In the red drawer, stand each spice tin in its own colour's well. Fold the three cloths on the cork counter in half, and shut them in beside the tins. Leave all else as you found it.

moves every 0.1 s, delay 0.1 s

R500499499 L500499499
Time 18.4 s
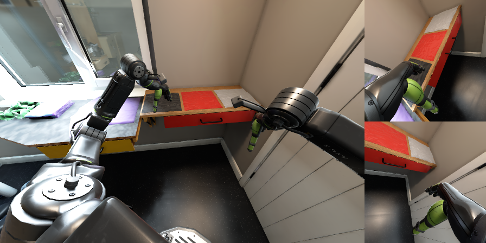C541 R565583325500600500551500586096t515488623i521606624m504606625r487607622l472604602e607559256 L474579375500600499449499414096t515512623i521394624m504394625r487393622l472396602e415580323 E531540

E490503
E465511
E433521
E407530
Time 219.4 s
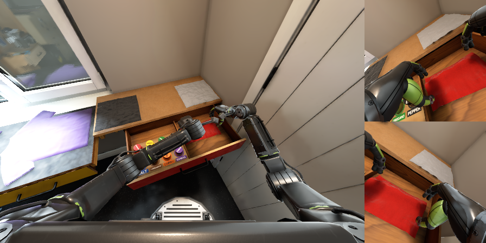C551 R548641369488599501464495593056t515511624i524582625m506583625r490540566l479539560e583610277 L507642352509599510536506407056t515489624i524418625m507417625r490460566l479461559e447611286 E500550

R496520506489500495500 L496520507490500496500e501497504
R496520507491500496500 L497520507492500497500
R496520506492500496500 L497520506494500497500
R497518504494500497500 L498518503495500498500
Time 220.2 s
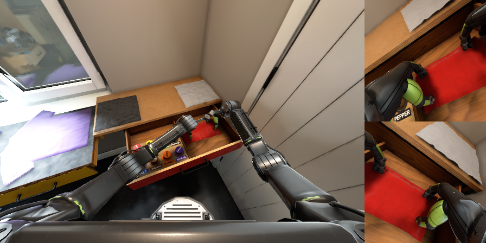C551 R547656372497598481465517592056t515511624i524582625m506583625r490540566l479539560e574606286 L506658355516598491536486408056t515489624i524418625m507417625r490460566l479461559e449610286 E500550

hold
hold
R500500499 L499500500
hold
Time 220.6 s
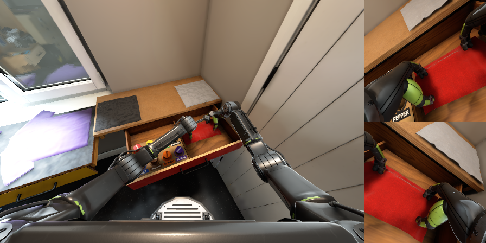C551 R547657372497598481465517592056t515511624i524582625m506582625r490540566l479539560e574606286 L506658355516598492536486408056t515489624i524418625m507417625r490460566l479461559e449610286 E500550

R498500502 L499500502
R497500504 L498499504
R496500506 L497499505
R497499506 L497499504
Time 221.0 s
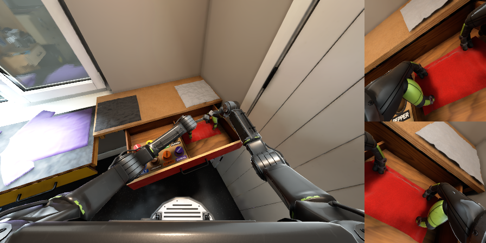C551 R547657374497598481465517592055t515511624i524582625m506580625r490540566l479539560e573605288 L506658357516598492536486408056t515489624i524418625m507418625r490460566l479461559e449610287 E500550

R497499504 L498499502
Rm500503501
hold
Rm501503501
Rm501503501 Lm499500500
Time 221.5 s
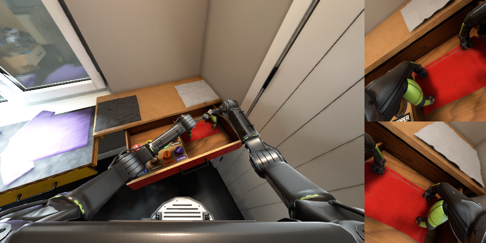C551 R546657375497598481465517592056t515511624i524582625m507581625r490540566l479539560e572604289 L505658358516598492536486408056t515489624i524418625m506418625r490460566l479461559e449609287 E500550

hold
Rm500504501
L500500499
Lm500499500
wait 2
R500496499m500504500 L499492499m501499501
R500492499 L499484498
R500487499 L500477498502500500500
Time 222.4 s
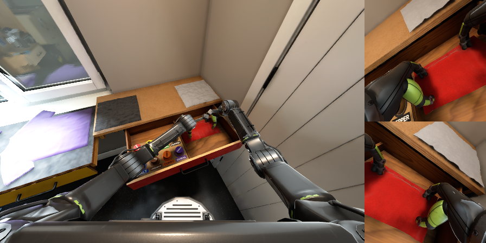C551 R546656375497598481465517592057t515511624i524582625m507585626r490540566l479539560e573604289 L505656357516598492536486408056t515489624i524418625m506417626r490460566l479461559e449609287 E500550

R499483498m500498500 L499473497505500502500m500501499
R500482497501500501500m500497500 L499471496509500504500e493497503
R500483497503500501500 L499472495513500504500
R501484497505500502500 L498473495515500505500
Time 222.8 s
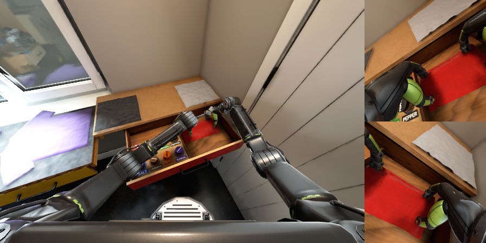C551 R546650374496598482465516592057t515511624i524582625m507583626r490540566l479539560e575604288 L505646357512599501536497407056t515489624i524418625m507418625r490460566l479461559e446609288 E500550

R501485497506500503500 L498475495514500505500
R501486497507500504500 L499476496514501505500
R502486497507500504500 L499476498514503505500
R502487497507500503500 L498474503513506504500
